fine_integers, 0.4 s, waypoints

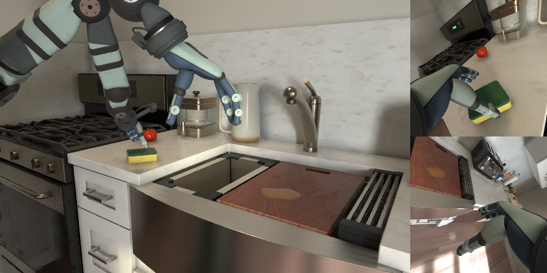R 516 -63 482, 0 0 -100, 100 0 0, 81, tips 13 -10 103, 18 89 104, 3 90 105, -11 90 102. L 391 476 322, 39 25 -89, 28 -95 -14, 81, tips 13 10 103, 18 -89 104, 3 -90 105, -11 -89 102. Camera 449 -540 557, 14 97 -21, 99 -15 0
51630,-6265,48185,-22200,-22224,33,8060,1253,-1034,10329,1775,8898,10428,330,8962,10528,-1055,8989,10218,39111,47581,32239,-28463,-3597,-6315,8060,1265,1003,10339,1771,-8852,10441,337,-8950,10526,-1051,-8928,10214

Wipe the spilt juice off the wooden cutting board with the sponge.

51645,-6308,48123,-22204,-22223,22,8060,1251,-1032,10330,1776,8897,10428,329,8961,10529,-1056,8988,10219,38701,47731,28721,-28588,-3507,-6275,8060,1265,903,10339,1766,-8658,10495,337,-8690,10523,-1051,-8828,10214
